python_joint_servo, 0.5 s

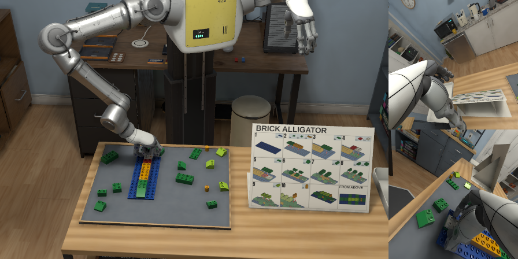R joints 34 88 -93 126 72 -7 -24, 339 -348 29, -6 6 -100, 41 91 3, 19, tips 16 26 122, 17 76 123, 7 47 72, -10 45 64. L joints 99 59 -61 125 79 -95 87, 578 96 552, 0 0 -100, -100 0 0, 104, tips 9 10 133, 25 -112 135, 6 -113 135, -11 -113 131. Torso joints 831. Base. Camera 1781 -711 1222, -76 29 -58, 36 93 1
right.servo_j([0.595, 1.532, -1.625, 2.206, 1.250, -0.114, -0.414])
right.gripper.move(0.019)
right.move_thumb(0.016, 0.026, 0.122)
right.move_index(0.017, 0.076, 0.123)
right.move_middle(0.007, 0.047, 0.072)
right.move_ring(-0.010, 0.045, 0.064)
left.servo_j([1.720, 1.028, -1.069, 2.189, 1.385, -1.665, 1.521])
left.gripper.move(0.104)
left.move_thumb(0.009, 0.010, 0.133)
left.move_index(0.025, -0.112, 0.135)
left.move_middle(0.006, -0.113, 0.135)
left.move_ring(-0.011, -0.113, 0.131)
torso.move(0.831)
base.move(0.000, 0.000, 0.000)

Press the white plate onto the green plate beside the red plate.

right.servo_j([0.566, 1.542, -1.589, 2.220, 1.204, -0.128, -0.376])
right.gripper.move(0.021)
right.move_thumb(0.015, 0.025, 0.122)
right.move_index(0.017, 0.076, 0.124)
right.move_middle(0.007, 0.047, 0.080)
right.move_ring(-0.011, 0.043, 0.071)
left.servo_j([1.720, 1.029, -1.069, 2.190, 1.386, -1.665, 1.521])
